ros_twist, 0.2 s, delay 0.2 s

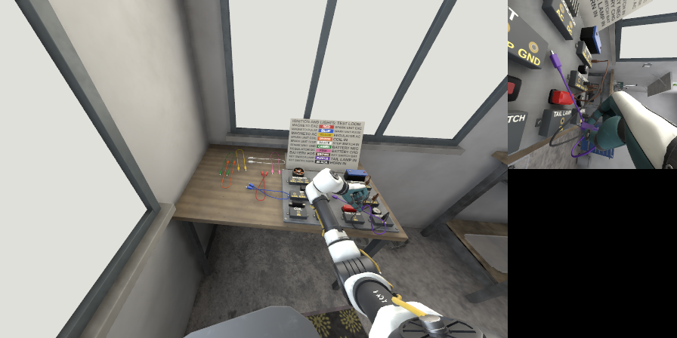R 390 -553 102, -61 -41 -68, 52 -85 5, 0, tips 14 36 124, 16 58 125, 7 45 62, -10 43 55, -22 42 51. Base. Camera 78 -12 666, 74 -20 -64, -25 -97 1

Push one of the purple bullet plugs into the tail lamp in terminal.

twist: {linear: {x: -0.003, y: 0.000, z: -0.023}, angular: {x: 0.00, y: 0.00, z: 0.00}}
gripper: {position: 0.000}
thumb: {thumb_x: 0.000, thumb_y: 0.000, thumb_z: 0.000}
index: {index_x: 0.000, index_y: 0.000, index_z: 0.000}
middle: {middle_x: 0.000, middle_y: 0.000, middle_z: 0.000}
ring: {ring_x: 0.000, ring_y: 0.000, ring_z: 0.000}
little: {little_x: 0.000, little_y: 0.000, little_z: 0.000}
cmd_vel: {linear: {x: 0.000, y: 0.000}, angular: {z: 0.00}}
